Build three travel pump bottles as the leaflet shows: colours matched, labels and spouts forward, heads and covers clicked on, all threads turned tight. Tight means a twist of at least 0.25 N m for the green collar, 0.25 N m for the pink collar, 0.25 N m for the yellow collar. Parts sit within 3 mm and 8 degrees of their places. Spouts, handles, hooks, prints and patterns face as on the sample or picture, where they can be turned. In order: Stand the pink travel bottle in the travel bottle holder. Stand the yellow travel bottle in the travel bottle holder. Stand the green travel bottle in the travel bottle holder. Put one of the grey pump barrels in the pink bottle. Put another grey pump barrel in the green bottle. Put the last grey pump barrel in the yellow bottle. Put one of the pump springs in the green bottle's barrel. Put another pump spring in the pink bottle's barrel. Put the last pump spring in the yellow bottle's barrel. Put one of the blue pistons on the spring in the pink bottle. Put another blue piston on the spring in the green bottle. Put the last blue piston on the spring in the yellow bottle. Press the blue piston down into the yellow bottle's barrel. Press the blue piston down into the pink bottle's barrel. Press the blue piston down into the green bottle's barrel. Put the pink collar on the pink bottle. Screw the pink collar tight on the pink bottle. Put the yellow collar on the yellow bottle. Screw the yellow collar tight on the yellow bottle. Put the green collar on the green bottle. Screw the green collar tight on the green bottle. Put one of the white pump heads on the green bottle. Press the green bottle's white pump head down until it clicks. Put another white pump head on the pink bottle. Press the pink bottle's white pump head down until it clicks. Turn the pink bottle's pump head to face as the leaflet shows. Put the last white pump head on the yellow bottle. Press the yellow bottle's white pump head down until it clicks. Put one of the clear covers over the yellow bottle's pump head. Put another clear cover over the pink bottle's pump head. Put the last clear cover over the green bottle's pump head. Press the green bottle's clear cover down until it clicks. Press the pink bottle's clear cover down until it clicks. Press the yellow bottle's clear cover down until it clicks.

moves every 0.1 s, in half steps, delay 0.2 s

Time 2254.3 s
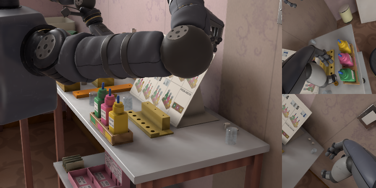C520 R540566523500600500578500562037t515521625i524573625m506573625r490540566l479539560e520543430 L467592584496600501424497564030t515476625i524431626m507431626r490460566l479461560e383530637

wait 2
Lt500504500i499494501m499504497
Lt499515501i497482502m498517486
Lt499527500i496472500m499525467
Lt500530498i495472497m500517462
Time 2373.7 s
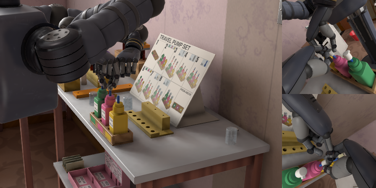C520 R474606568513598486593483467009t515534624i524560626m506556625r489544556l478542551e504535541 L482609582490593463523538590000t533422595i529387620m505459564r490462559l478463555e421561631

L502516501e500518498
L500514502e500510500
hold
hold
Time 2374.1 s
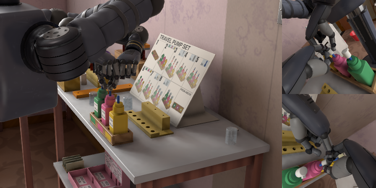C520 R474606568513598486593483467009t515534624i524560626m506556626r489544556l478542551e504535542 L483611582490592462523539589000t533422595i530383618m505459564r490462559l478463555e421565631

Li499509504
Li499510504
R502510500 L501512504i499511504
R502512500 L501516504i499512504e500510500
L501518504i498517506e496520499
R502512501 L501518506i498519507e496520499
